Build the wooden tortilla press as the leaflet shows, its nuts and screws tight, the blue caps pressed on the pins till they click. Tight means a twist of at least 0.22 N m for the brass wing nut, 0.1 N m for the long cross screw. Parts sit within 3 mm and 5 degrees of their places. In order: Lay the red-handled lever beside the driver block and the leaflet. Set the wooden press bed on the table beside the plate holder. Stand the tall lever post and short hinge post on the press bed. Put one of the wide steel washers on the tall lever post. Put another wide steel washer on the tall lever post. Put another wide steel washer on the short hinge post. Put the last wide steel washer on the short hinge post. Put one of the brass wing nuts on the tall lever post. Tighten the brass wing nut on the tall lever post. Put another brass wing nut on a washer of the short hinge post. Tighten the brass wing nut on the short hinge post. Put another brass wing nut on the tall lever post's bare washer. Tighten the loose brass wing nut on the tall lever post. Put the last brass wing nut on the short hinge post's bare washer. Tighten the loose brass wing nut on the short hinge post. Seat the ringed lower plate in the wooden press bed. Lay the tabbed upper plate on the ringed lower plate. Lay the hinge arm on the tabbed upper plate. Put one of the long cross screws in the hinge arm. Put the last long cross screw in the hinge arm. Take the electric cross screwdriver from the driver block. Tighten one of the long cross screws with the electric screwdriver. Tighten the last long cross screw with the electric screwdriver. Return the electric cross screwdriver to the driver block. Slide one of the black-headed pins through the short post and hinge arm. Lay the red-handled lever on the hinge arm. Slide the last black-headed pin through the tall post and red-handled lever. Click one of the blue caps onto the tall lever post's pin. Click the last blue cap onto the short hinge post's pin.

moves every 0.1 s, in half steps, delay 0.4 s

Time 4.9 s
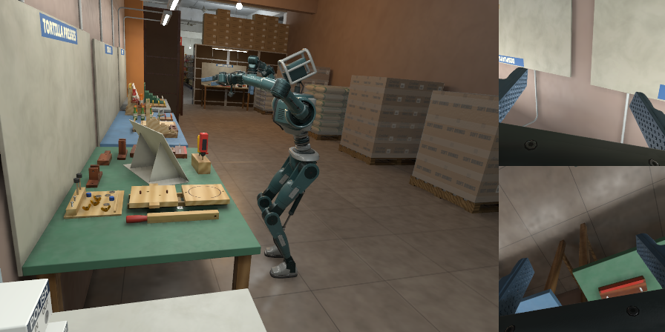C517 R504539811500600500510500401110e534501879 L438521733407516534463476410110e540520661

L536470494445514551500e529512480
L538484494443512547500e529512480
L536498494441512545500e527514482
L533516492437510540500
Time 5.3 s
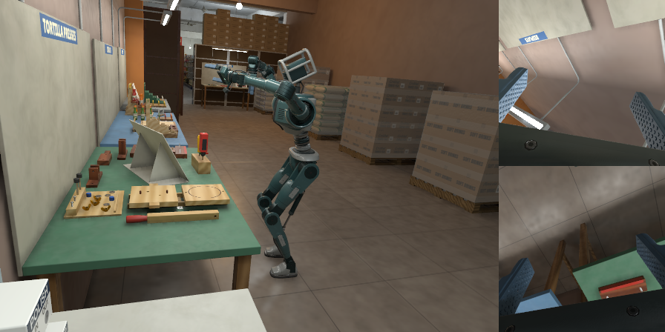C517 R504539811500600500510500401110e534501879 L442508731412490547470436430110e546522656

L531530486434508536500
L527540482434506532500
L522550475434504526500e527512486
L514558467433502522500e525516485
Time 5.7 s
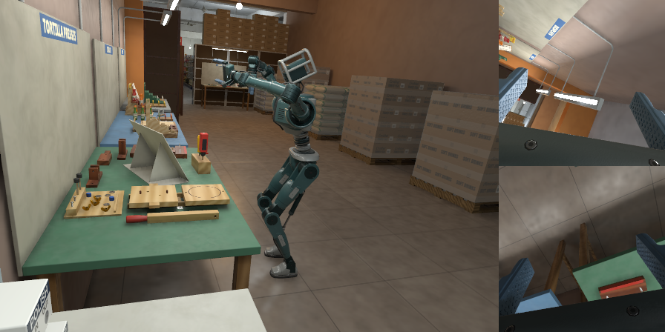C517 R504539811500600500510500401110e534501879 L450506729422485560492406467110e552524652

L509564456433498520500e525518485
L505566448435496518500e525518487
L503564442437494514500e525514489
L500562434439492510500e525516489
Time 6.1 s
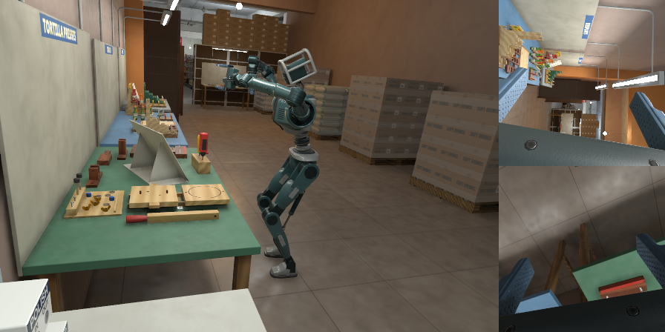C517 R504539811500600500511500401110e534501879 L456515725426501568514402516110e558527649

L496558428441490508500e523514491
L497556422443488507500e520514493
L497548420448486505500e518514493
L497542420450486503500
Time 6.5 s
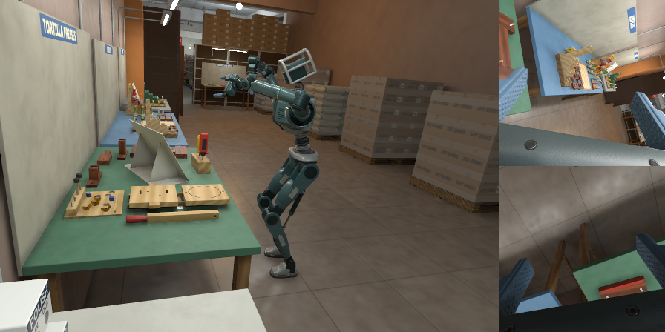C517 R504539811500600500510500401110e534501879 L457529713423523559523423560110e564531646

L499536420454486501500
L501532422458484501500
L502526426462484502500
L504520428464484500500
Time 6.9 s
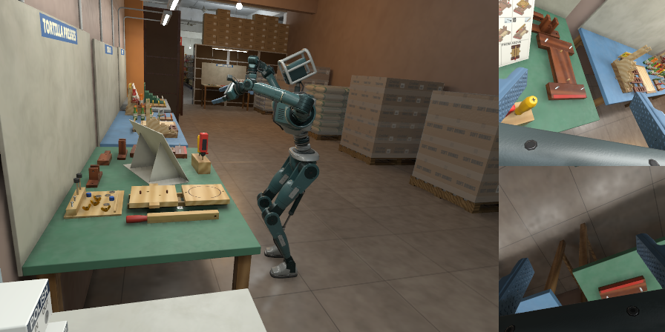C517 R504539811500600500511500401110e534501879 L456541696417540539520455587110e568535644

L504516432468486500500
L504512440472488498500
L505510446476488499500
L507504456480488499500
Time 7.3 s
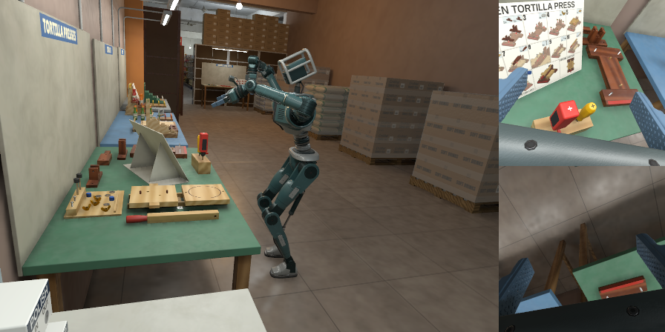C517 R504539811500600500510500401110e534501879 L457547679414548516510484598110e572538643

L506504466484490499500
L504502472488494499500
L503504480492496500500
L501500488496496500500
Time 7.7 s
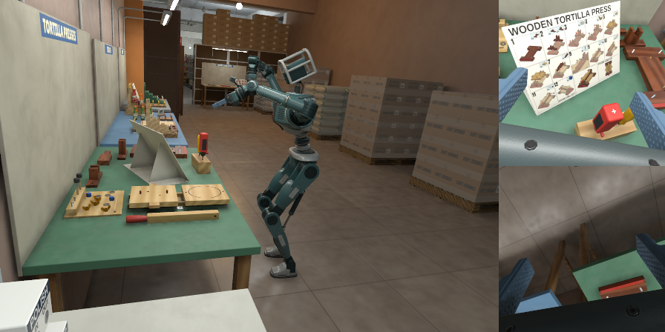C517 R504539811500600500510500401110e534501879 L458550667413550499501504600110e574540642

L500500496498498500500
hold
hold
R492502506498510504500
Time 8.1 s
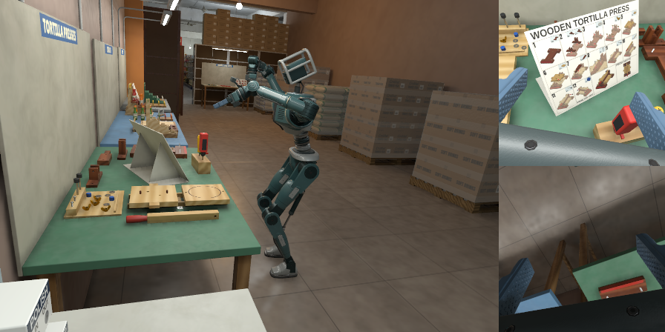C517 R504539811500600500510500401110e534501879 L459550661414550491496512599110e575541642

R481504511496522508500
R469506520493538512500
R456508527491552515500e506522526
R448510535489562519500e506530532
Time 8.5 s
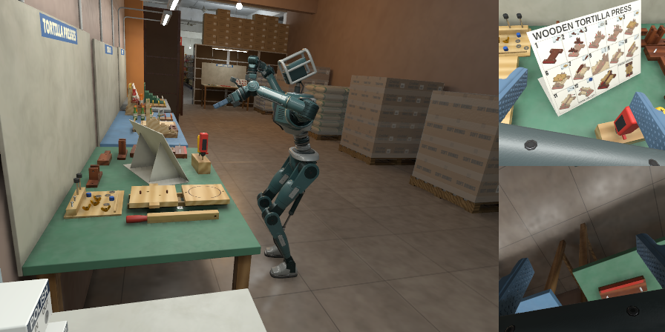C517 R504539811500600500510500400110e534501879 L459550661414550490496513599110e575541642

R444510539489568521500e502536532
R443510541485570523500
R444510539483568521500e506534530
R444508539479566521500e502538530
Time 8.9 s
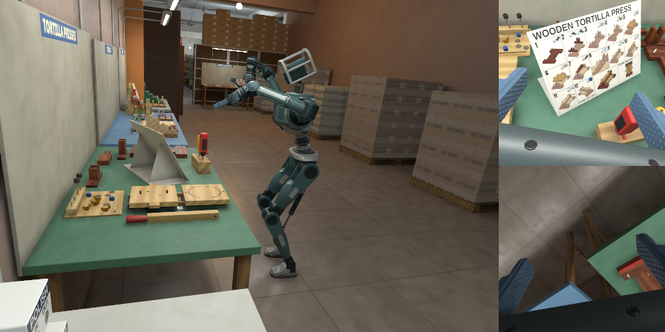C517 R496541816490599496479494402110e536504883 L459550661414550490496513599110e575541642

R444510539475566521500e506538530
R446510537471566520500e508540529
R444508539469566520500e504544526
R444508539467562520500e507542524
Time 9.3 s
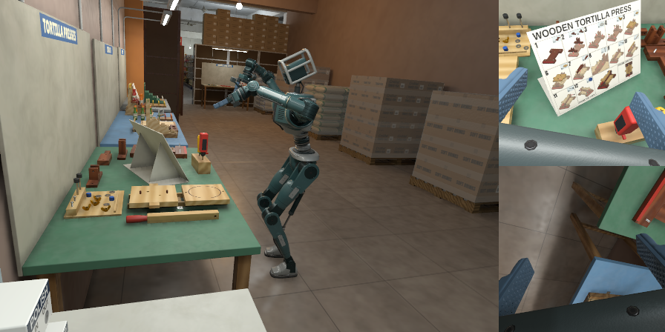C517 R484543825472596495436477427110e537512890 L459550661414550490496513599110e575541642

R443508541463562520500e513536523
R446508539459560520500
R446506539457556519500
R444506539455554517500
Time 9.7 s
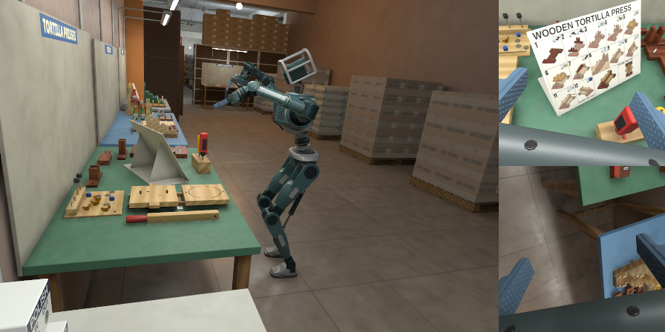C517 R472545833455589492416454471110e537520896 L459550661414550490496513599110e575541642

R444506539455554517500
R446508539451554517500
R448508539449550517500
R445506541445546517500
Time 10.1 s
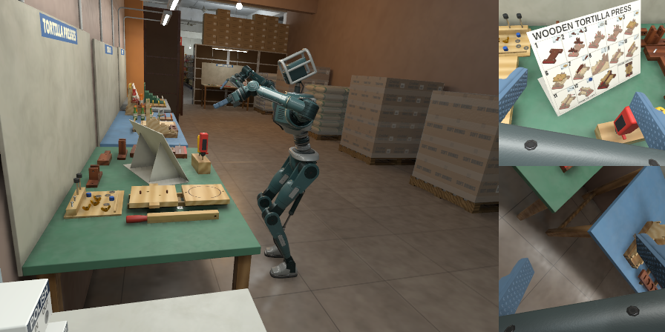C517 R460547842439578490422442524110e540529901 L459550661414550490496513599110e575541642

R446504539443544517500
R450504537445540517500
R454506533451536515500
R466504526463528512500
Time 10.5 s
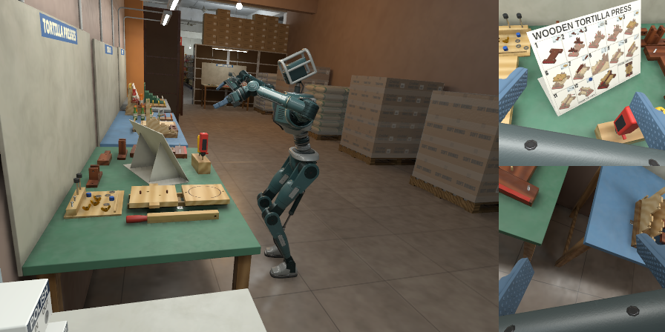C517 R448548850426566489447452570110e542536903 L459550661414550490496513599110e575541642

R477502517475518509500
R489500509488508505500
hold
hold
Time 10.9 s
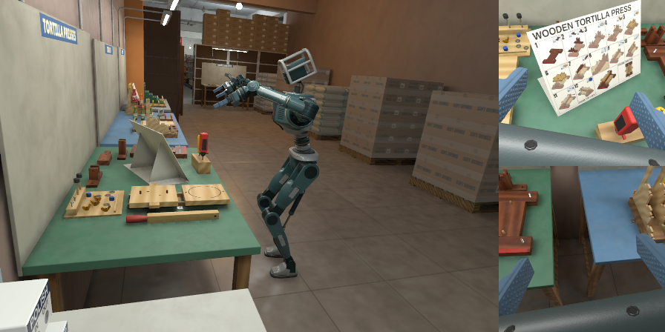C517 R438550858416553489475480595110e544542905 L459550661414550490496513599110e575541642

hold
B501501500
B503504501
B505508503
B508512504
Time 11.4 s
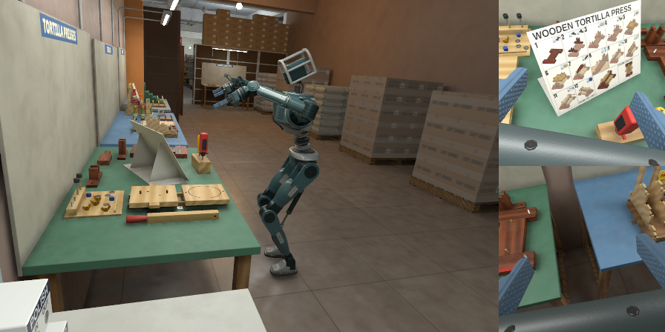C517 R436550860414549490481487597110e544543905 L459550661414550490496513599110e575541642

B512516505
B515519506
B517523508
B518526509
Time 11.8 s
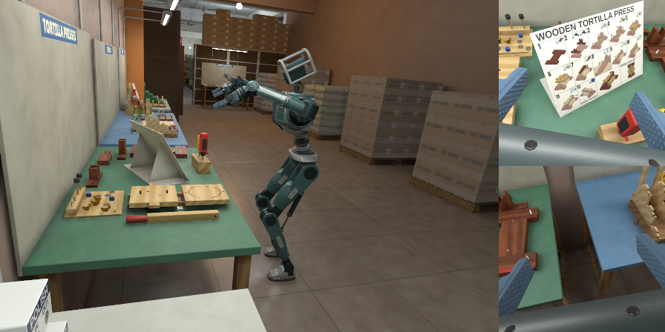C517 R434550857414549489480487597110e543543904 L458550658414550489495513599110e574541640

B521530509
B523532510
B525534511
B525536512
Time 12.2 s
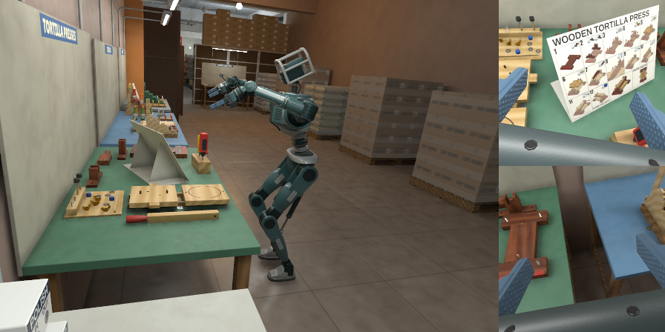C517 R427550844414549487478487597110e535543894 L455550646414550488493513599110e572541631

B526538512
B527538512
B528539513
B528539513
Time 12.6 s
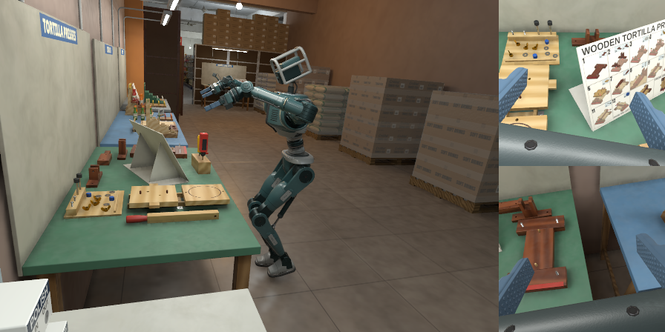C517 R417550824414549485475487596110e524543878 L451550627415550485490513599110e568541616

B528539512
B527538512
R500500500 B526536512
B524534511
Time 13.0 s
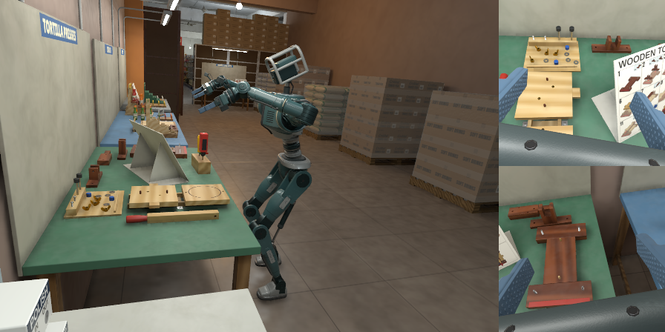C517 R405550800415549482472487595110e511543858 L447550604415550482487513598110e565541598

B523533510
B522531510
B520527509
B518524508
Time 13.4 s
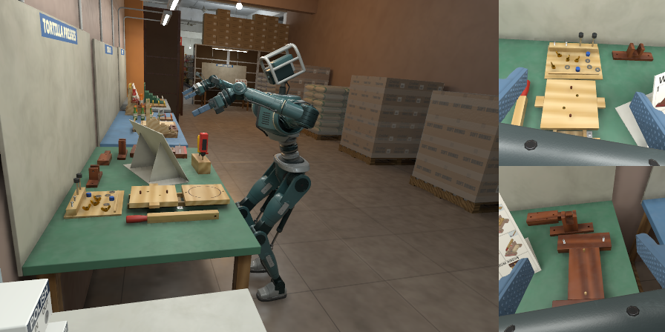C517 R395550775416549479468487594110e498543837 L444550582416550479483513598110e562541580

B515521507
B512517506
B509513504
B506509503
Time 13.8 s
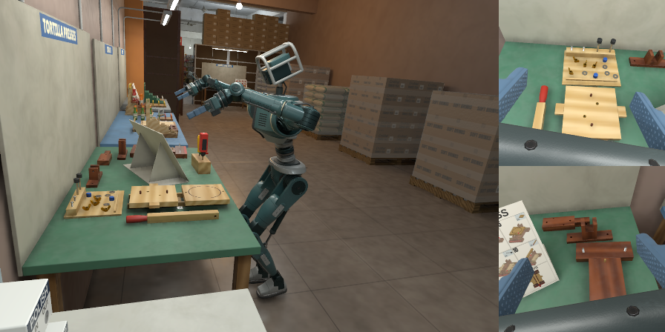C517 R388550756416549476466487593110e489543821 L442550564417550477480513597110e560541565

B504505502
hold
hold
hold
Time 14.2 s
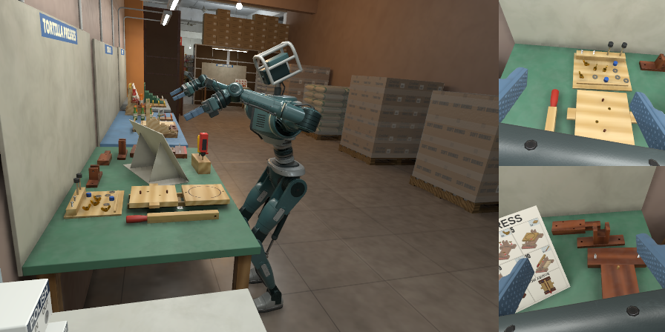C517 R384550746417549475464487592110e483543811 L441550554417550475479513597110e559541556

hold
hold
hold
hold
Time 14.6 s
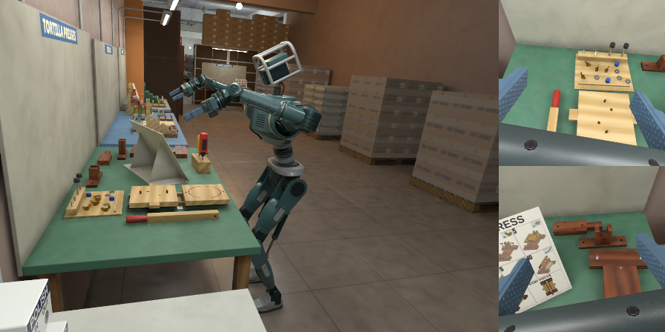C517 R384550745417549475464487592110e482543809 L441550554417550475479513597110e559541555

E497505
E487519
E477532
E476533
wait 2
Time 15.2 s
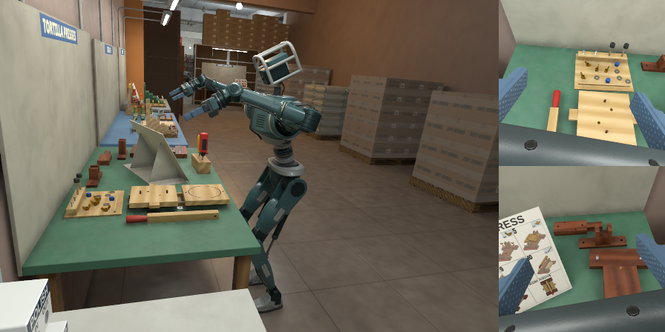C517 R384550745417549475464487592110e482543809 L441550553417550475479513597110e559541555

hold
hold
hold
hold
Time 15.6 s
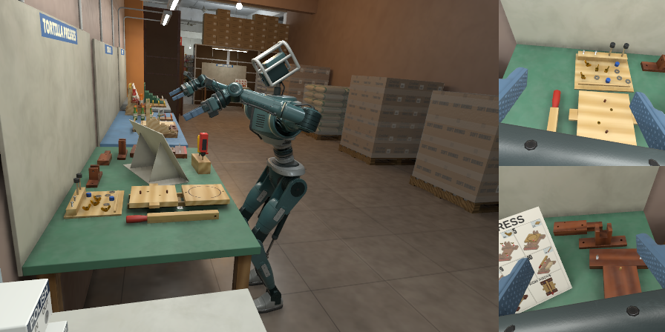C517 R384550745417549475464487592110e482543809 L441550553417550475479513597110e559541555

hold
E509500
E530500
E555500
E567500
E558500
hold
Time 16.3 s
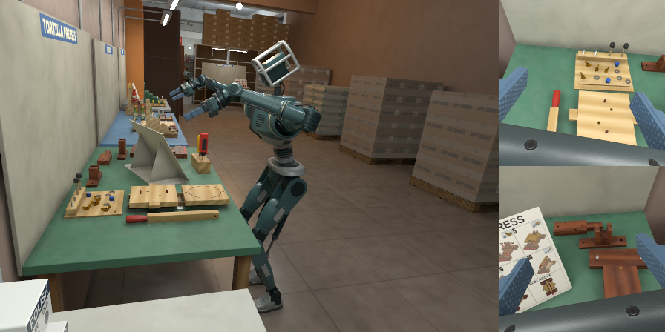C517 R384550745417549475464487592110e482543809 L441550553417550475479513597110e559541555

hold
hold
hold
hold
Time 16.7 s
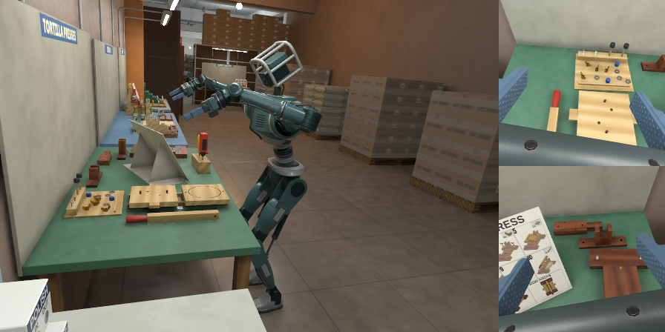C517 R384550745417549475464487592110e482543809 L441550553417550475479513597110e559541555

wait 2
L502514496502500496460
L505532494503498493460
L508558488506498487460
L512578484509498485460
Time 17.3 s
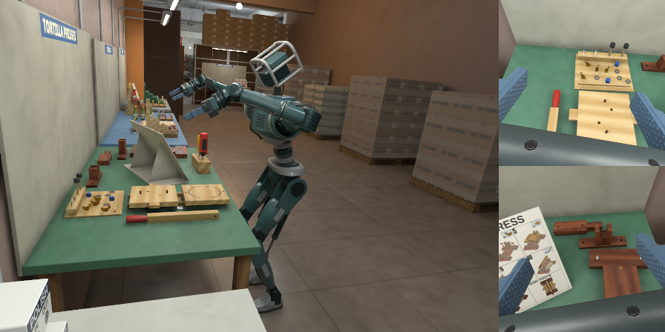C517 R384550745417549475464487592110e482543809 L441550553417550475479513597110e559541555

L514592480510496483466
L517602479512496479500
L517604479510496478500
L515604478510496478500
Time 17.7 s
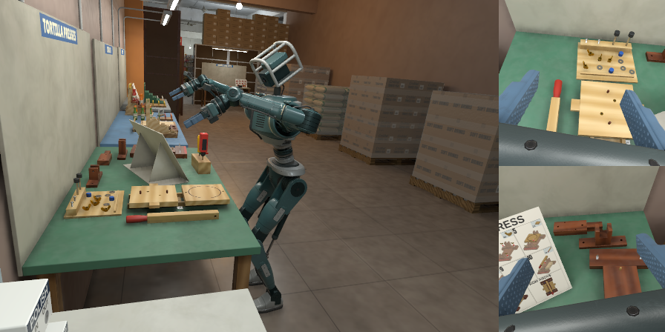C517 R384550745417549475464487592110e482543809 L443559552421556476478511597083e559542555

L517602479510496478500
L517602479511496476500e482514496
L517602479510496478500
L517604479510494478500
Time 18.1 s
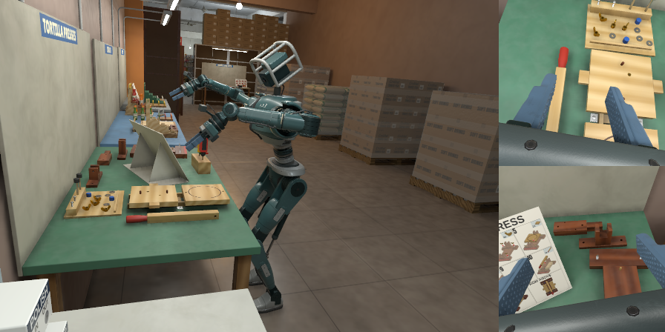C517 R384550745417549475464487592110e482543809 L446581547431569479477506597054e559546554

L515600478510494478500
L514600480510494478500
L506594483508496484500
L498582486503498488500
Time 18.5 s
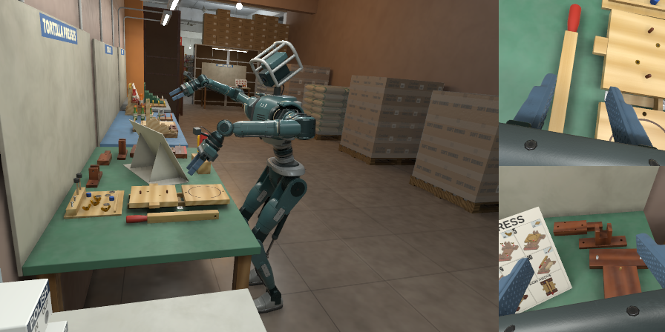C517 R384550745417549475464487592110e482543809 L450603543444581483474503597054e556548554

L492560489503498493500
L490538493
L495516497
L498504499
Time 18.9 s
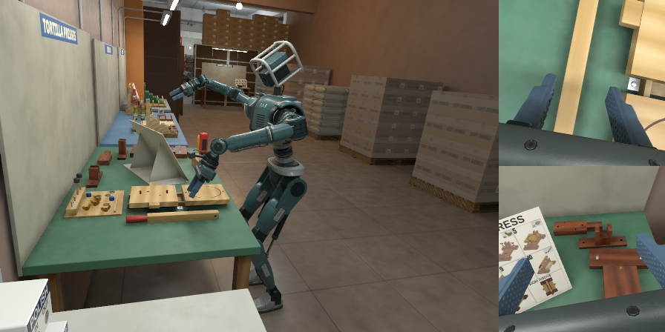C517 R384550745417549475464487592110e482543809 L452623539456589487471500596054e548549553

hold
hold
L495510497
L487524494498500499500
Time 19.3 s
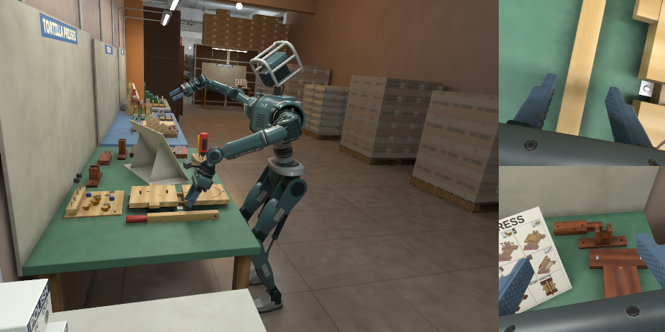C517 R384550745417549475464487592110e482543809 L451630538459590488471499596054e542551554

L477540492
L474548490
L474548490
L477544492
L485532495
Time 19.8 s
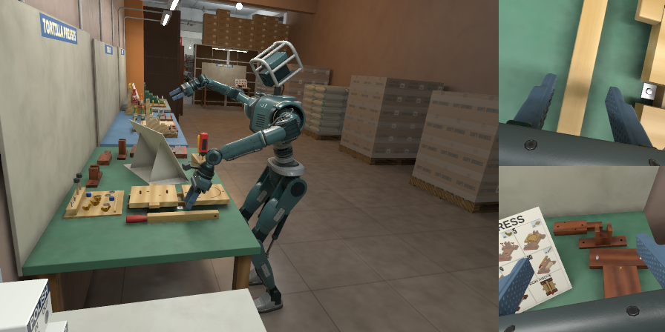C517 R384550745417549475464487592110e482543809 L449633537459590487471500596054e539552554

L491520496
hold
hold
L500500500
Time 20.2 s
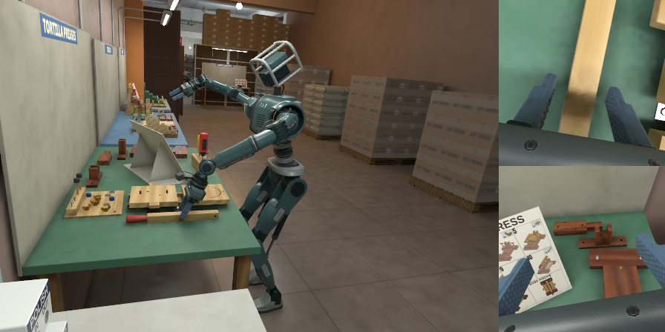C517 R384550745417549475464487592110e482543809 L444643535459590487471500596054e530556556

L500500500500500500464
hold
hold
hold
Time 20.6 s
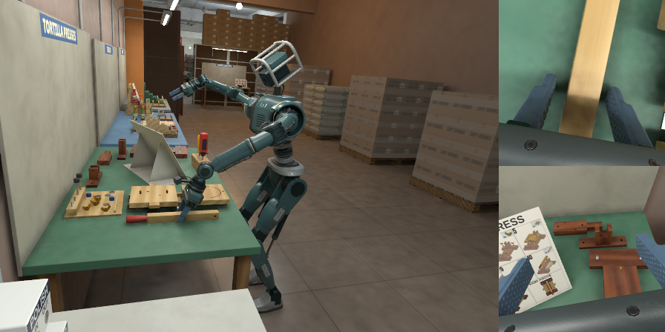C517 R384550745417549475464487592110e482543809 L443645534459590487471500596054e528557556

hold
hold
L500496500
L500488500
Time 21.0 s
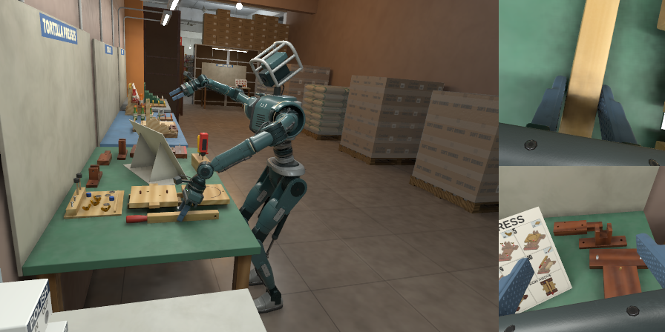C517 R384550745417549475464487592110e482543809 L443645535459590487471500596030e528557556

L500472500
L500452500
L500444500
L500450500
L500468500
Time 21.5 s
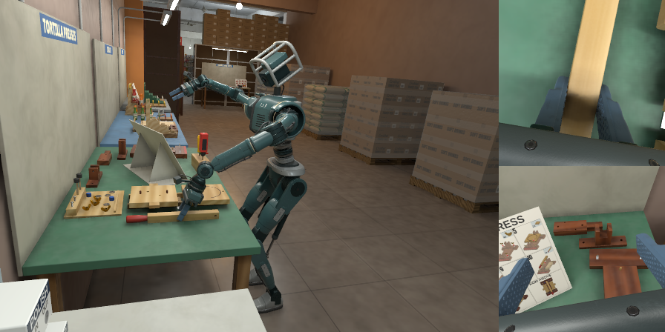C517 R384550745417549475464487592110e482543809 L443645535459590487471500596030e529557556

L500486500
hold
hold
L501484507500502500500
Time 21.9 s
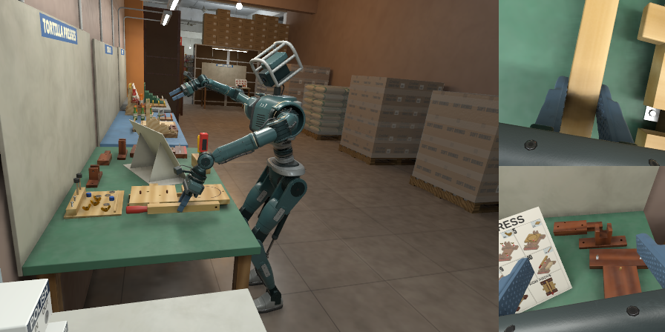C517 R384550745417549475464487592110e482543809 L443635534459590487471500596030e532553555

L500466518500506500500
L500440529498510499500
L499420539499514497500
L498404546501516498500e521468499
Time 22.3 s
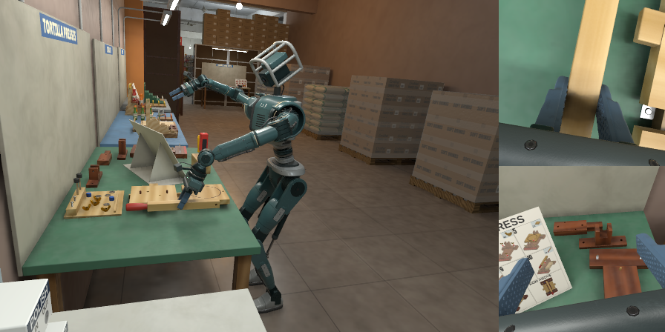C517 R384550745417549475464487592110e482543809 L443633534459590487471500596030e533553555

L501400549501516498500e518468500
L500396551499518497500e513468502
L501398549500518496500
L499400548500518496500
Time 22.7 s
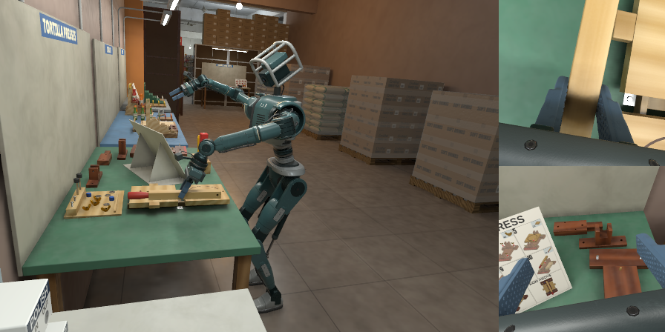C517 R384550745417549475464487592110e482543809 L443621540459591489477501597030e537549554

L498400550501518498500
L500398551501518498500
L500400551501518498500
L499412559501518498500e486464511
